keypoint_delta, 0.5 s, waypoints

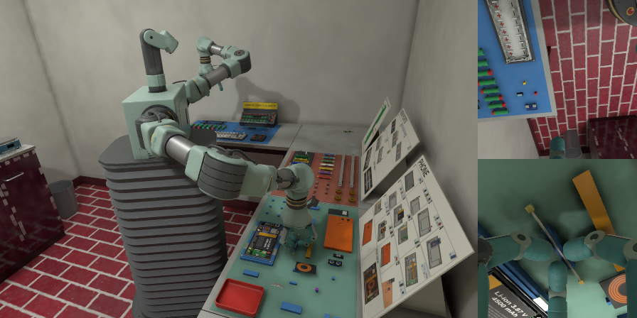R 139 639 727, 0 100 0, 16 0 -99, 13, tips 0 -14 133, 13 7 133, -13 7 132. L -191 327 1656, 0 100 0, 4 0 -100, 142, tips 0 82 147, 71 -41 147, -71 -41 147. Base. Camera 1450, -3 42 91, 100 6 0

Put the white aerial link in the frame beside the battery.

R500500500503500489499500512t500507500i495496500m505496500 L500500500 B500501501
